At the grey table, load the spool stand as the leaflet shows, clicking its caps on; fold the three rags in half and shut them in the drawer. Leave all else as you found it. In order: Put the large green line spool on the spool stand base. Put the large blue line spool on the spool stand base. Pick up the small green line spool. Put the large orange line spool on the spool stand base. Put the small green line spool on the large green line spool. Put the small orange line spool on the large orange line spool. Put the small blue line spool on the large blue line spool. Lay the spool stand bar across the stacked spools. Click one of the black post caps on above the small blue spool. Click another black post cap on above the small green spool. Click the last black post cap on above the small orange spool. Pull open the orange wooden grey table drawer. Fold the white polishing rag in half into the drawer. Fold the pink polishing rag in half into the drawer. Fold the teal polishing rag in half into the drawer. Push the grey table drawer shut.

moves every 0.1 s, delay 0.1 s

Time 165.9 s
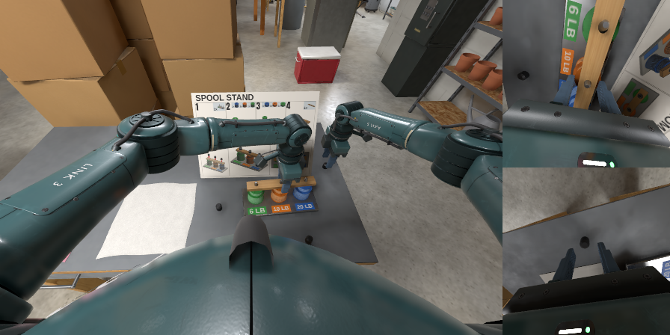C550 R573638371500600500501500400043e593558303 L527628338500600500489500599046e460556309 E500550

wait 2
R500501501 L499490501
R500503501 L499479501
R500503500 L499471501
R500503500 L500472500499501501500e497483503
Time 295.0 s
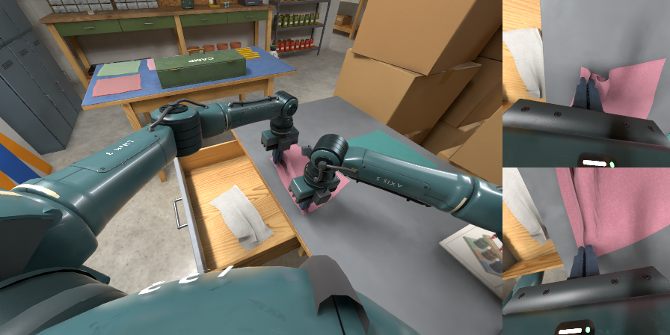C546 R539619325498600506593500536003e601559278 L524620374500600501593499536002e466553326 E518546

R496477499 L495477499e490485505
R496477499500499500500 L494476498500499500500
R494476498 L493476498
R493476498 L492476498
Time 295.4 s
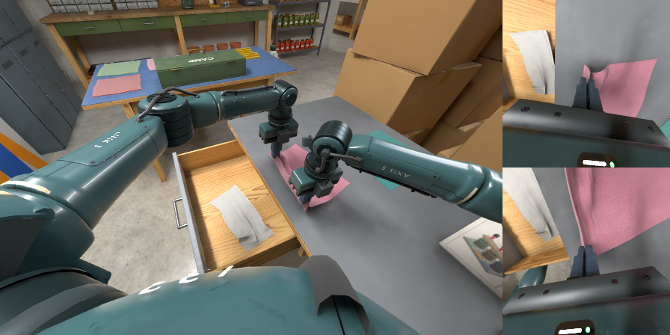C546 R538610325498600506593500537003e601555279 L522611373500600501593500537002e462549328 E518546

R492475497500499500500 L491475498500499500500
R491475497 L489475497
R489474497500499500500 L487474496500498500500
R487473497500498500500 L484473495
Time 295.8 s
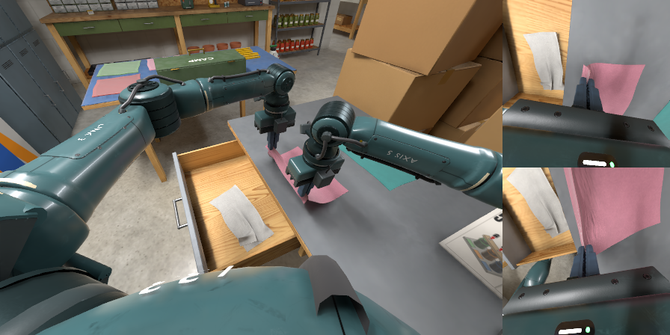C546 R534599324498600506593500538003e600550281 L518601372500600501593499538002e456544329 E518546

R485473496 L481472495499498501500
R483474495500498500500 L480473494499498501500
R481476494499498501500 L479476494500498500500
R480479494499498500500e493494505 L477480493500498500500e474488499
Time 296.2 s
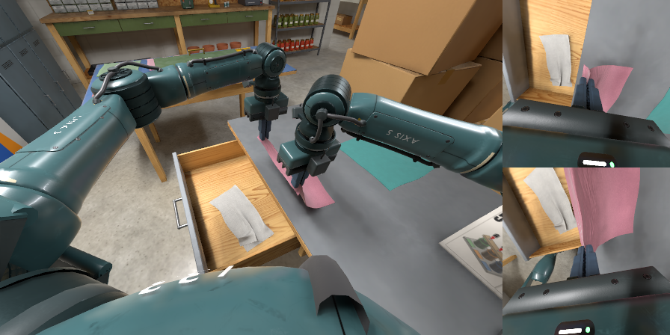C546 R527587322497600506591500541003e595544285 L509589369500600501591500541002e445538329 E518546

R479484494500498500500e486490508 L475485493500498500500
R477489494500498500500e482492509 L474489492500498500500
R475491493500498500500 L472491491500498500500
R472492492500497500500 L469491491500498500500
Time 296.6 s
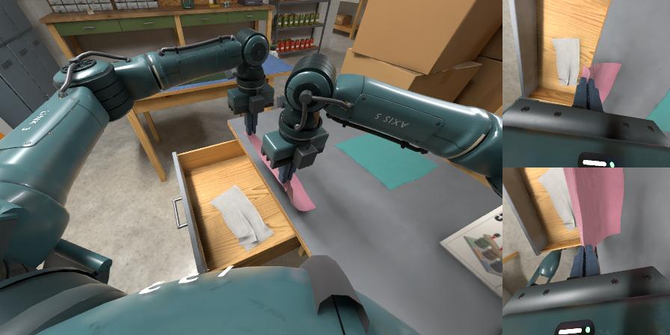C546 R519582319497600506590500543003e590541287 L500584366500600501590499543002e437536328 E518546

R471495491500497500500 L467495490499497500500
R471496492 L467496490499497500500
R472498491500498501500 L468499490
R473500491500497501500 L470501490500498501500
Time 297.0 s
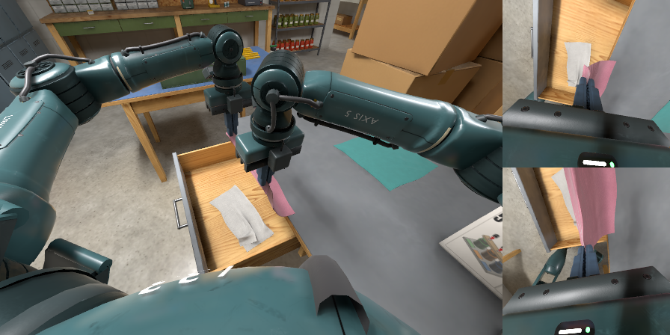C546 R507580316497600506589500546003e581540291 L487581362500600501589499546002e423536325 E518546

R473505491500497500500 L470505489500498501500
R473510491500498500500 L470509490500498500500
R475514491500498500500 L472514491500498500500
R478516493 L476516492500498500500
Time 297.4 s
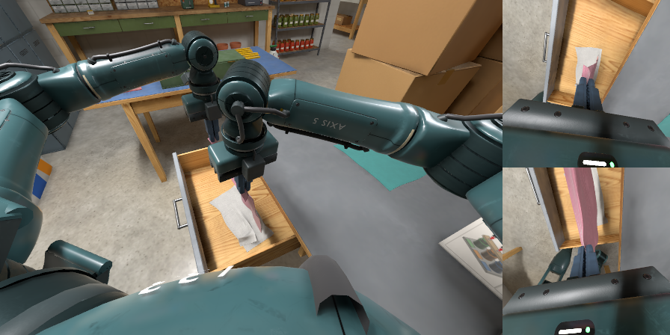C546 R495583311497600506587500549003e570541293 L473585357500600501587500549002e409538318 E518546

R483517494500499500500 L482517493
R487518495 L486518495
R491519497 L490520496
R493521498 L493521497
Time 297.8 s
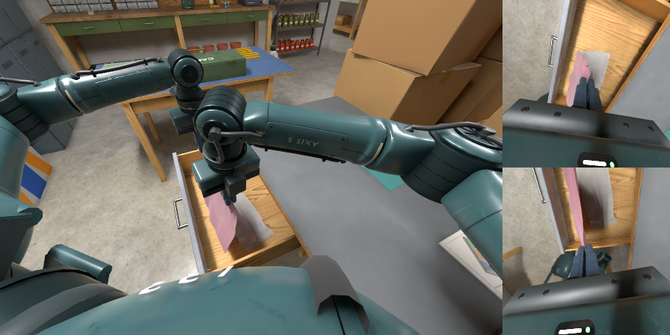C546 R489590310497600506587500549003e565543294 L467591355500600501587500549002e404540315 E518546

R495523498 L496522499500499500500e496504497
R497522499 L497522500e499503499
R499514500 L498514500
hold
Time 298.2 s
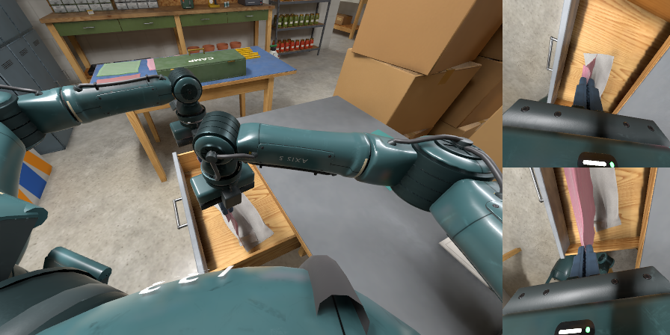C546 R487599309497600506587500549003e564548293 L465600354500600501587500550002e402542313 E518546

hold
hold
hold
hold
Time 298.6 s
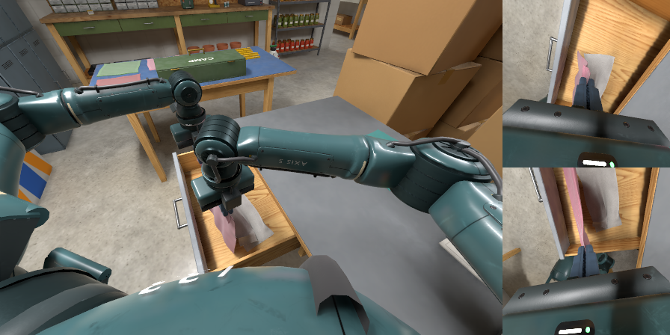C546 R488599309496600506587500549003e564548293 L465601354500600501587500550002e402542313 E518546

hold
hold
hold
hold
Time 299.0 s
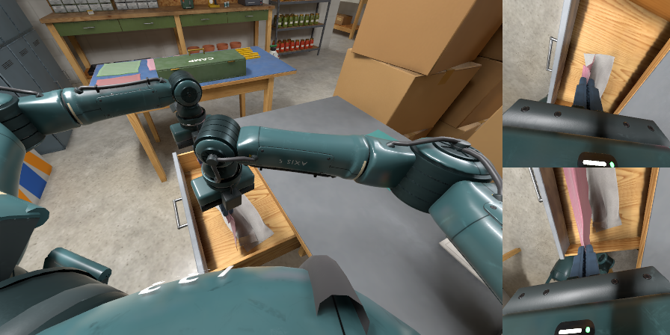C546 R488599309496600506587500550003e564548293 L465600354500600501587500550002e402542313 E518546

hold
hold
hold
hold
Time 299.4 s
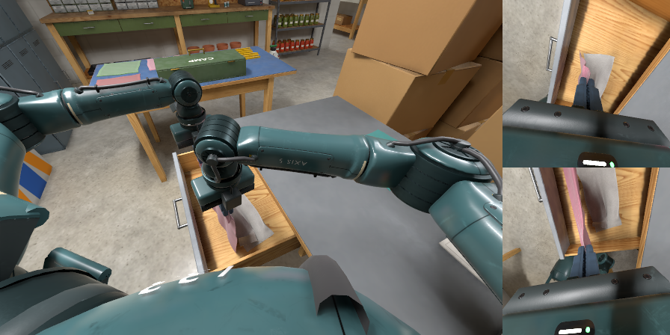C546 R488599309496600506587500549003e564548293 L465600354500600501587500550002e402542313 E518546

hold
hold
hold
hold
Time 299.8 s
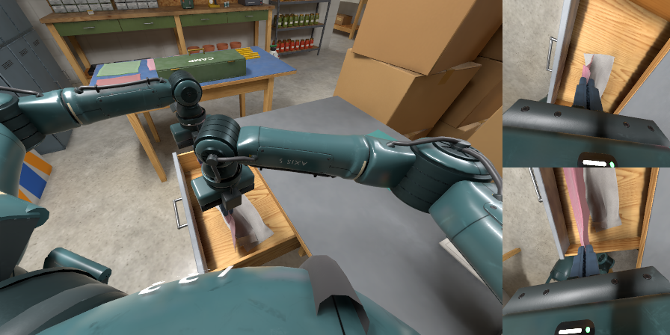C546 R488599309496600506587500549003e564548293 L465600354500600501587500550002e402542313 E518546

hold
hold
hold
hold
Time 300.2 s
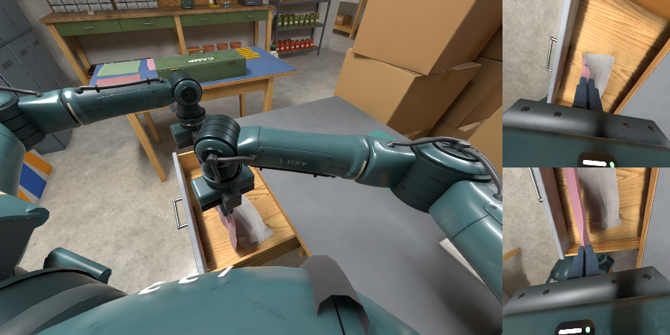C546 R488599309496600506587500549003e564548293 L465600354500600501587500550002e402542313 E518546

hold
hold
hold
hold
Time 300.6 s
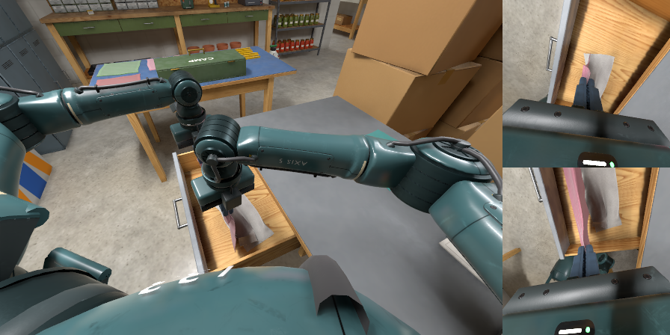C546 R488599309496600506587500549003e564548293 L465600354500600501587500550002e402542313 E518546

hold
hold
hold
hold
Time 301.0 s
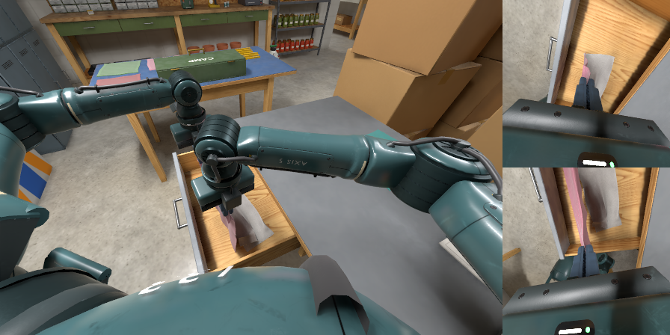C546 R488599309496600506587500549003e564548293 L465600354500600501587500550002e402542313 E518546

hold
hold
hold
hold
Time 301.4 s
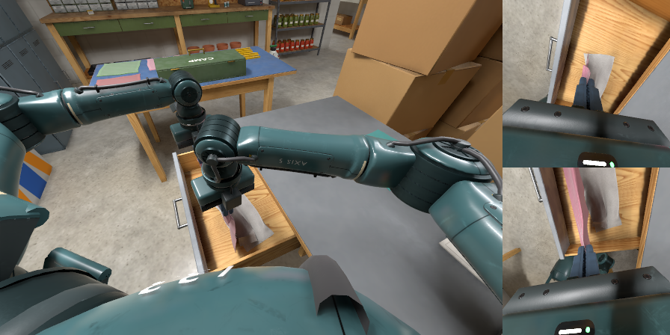C546 R488599309496600506587500550003e564548293 L465600354500600501587500550002e402542313 E518546

hold
hold
hold
hold
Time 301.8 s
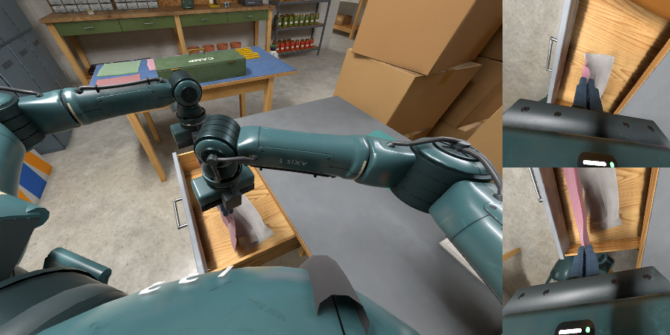C546 R488599309496600506587500549003e564548293 L465600354500600501587500550002e402542313 E518546

hold
hold
hold
hold
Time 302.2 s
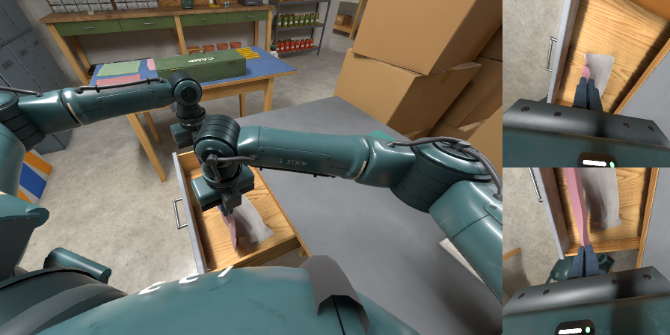C546 R488599309496600506587500549003e564548293 L465600354500600501587500550002e402542313 E518546

hold
R500505500 L501505500
R501510500 L502510500500501500500
R502513500 L503513501
R503513501 L503512502
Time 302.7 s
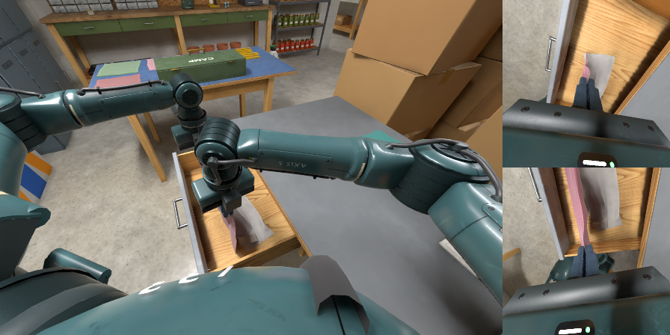C546 R488601309497600506587500549003e564550293 L466603354500600501587500549002e403543314 E518546

R505513502 L504513502
R507513503 L507513503
R508513504 L509513504
R509512504 L510513505
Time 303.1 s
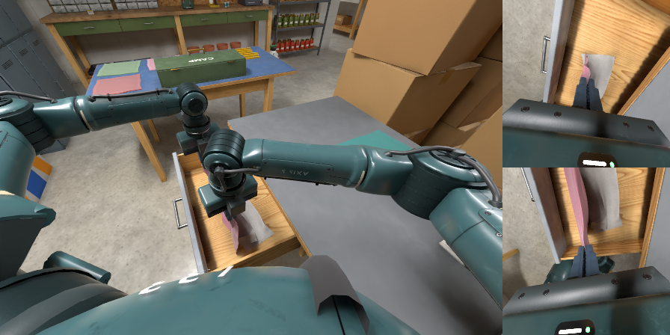C546 R490606310497600506587500549003e566552293 L467608355500600501587500549002e404545315 E518546

R511512505 L510513505
R512512505 L512512506
R513512506 L513512506
R513512506 L513512506
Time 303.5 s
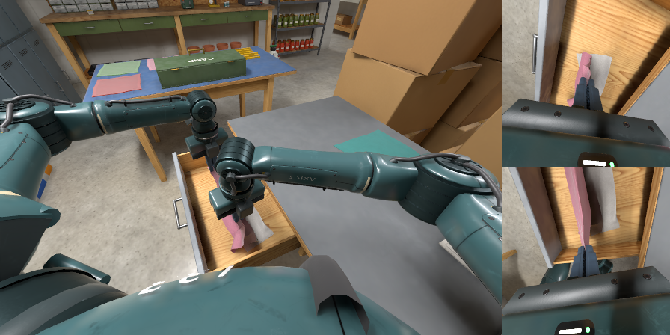C546 R494611312496600506587500550003e569554292 L472613357500600500587500549002e409547317 E518546

R512512506 L512512506
R512513506 L512512506
R513513506 L512512506
R513512506 L513512506
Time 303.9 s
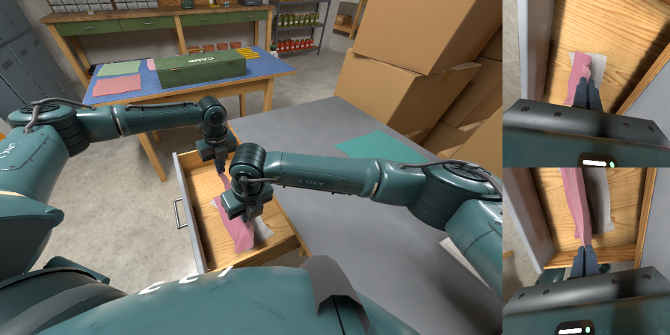C546 R500617315496600506587500550003e574557290 L478619360500600500587500549002e416551321 E518546

R512512506 L512512506
R512512505 L512512506
R512512505 L511512505
R511512505 L511512505
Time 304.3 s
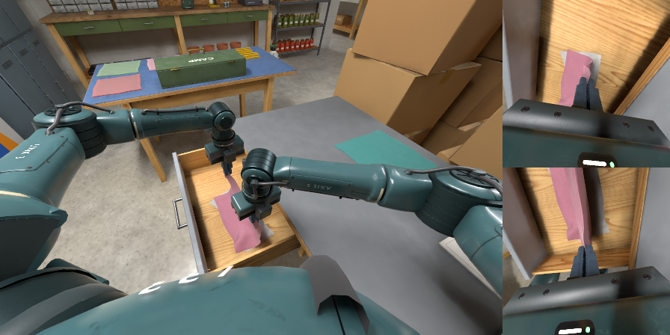C546 R505622317496600506587500549003e578559289 L483624362500600500587500549002e421553323 E518546

R511511506 L511512505
R510511505 L511511505
R509510504 L509510505
R509510504 L509510504
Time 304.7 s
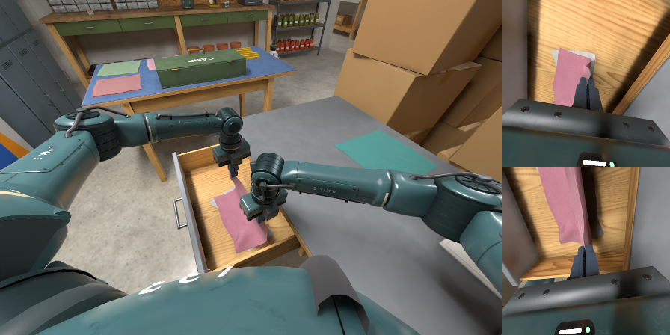C546 R509627319496600506587500549003e580560288 L487629364500600501587500549002e427556324 E518546

R509509504 L508509504
R508509504 L507508504
L504505503
L502502501
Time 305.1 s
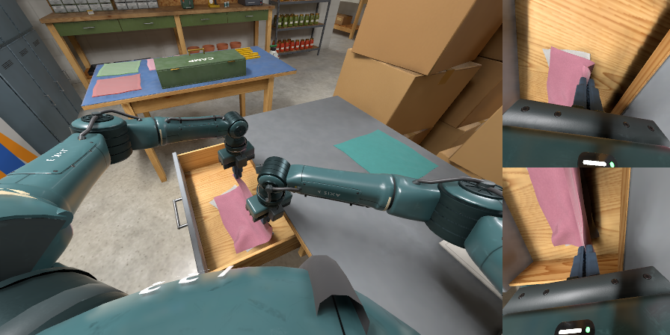C546 R512631321496600506587500549003e582562287 L490632366500600501587500549002e430558325 E518546

R500500500
hold
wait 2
R499504499 L499505500e500498500
R499509499 L498509499500499500500
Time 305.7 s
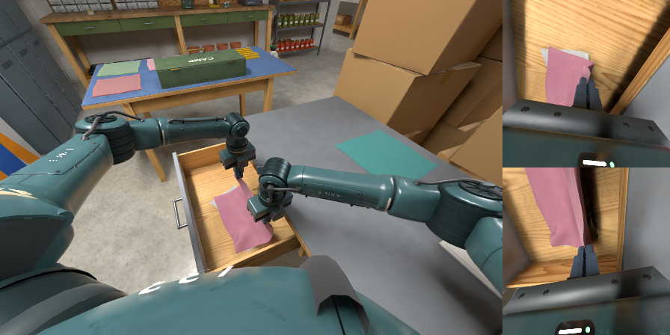C546 R512631321496600506587500549003e582562287 L490632366500600501587500549002e431558325 E518546

R497512498 L497511498
R496511498 L495511497
R492509496 L492510496
R489508495 L490508496
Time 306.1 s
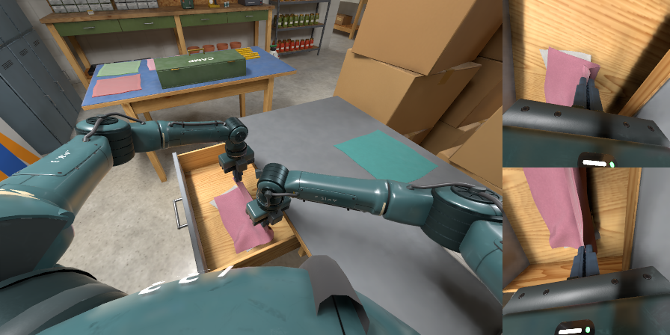C546 R511636320496600506587500549003e580565286 L489637365500600501587500550002e429559324 E518546

R487508493 L488507495500501500500
R486508493500501500500 L488508494
R486508493 L488509494500501500500
R486509494500502500500 L488509495500501500500
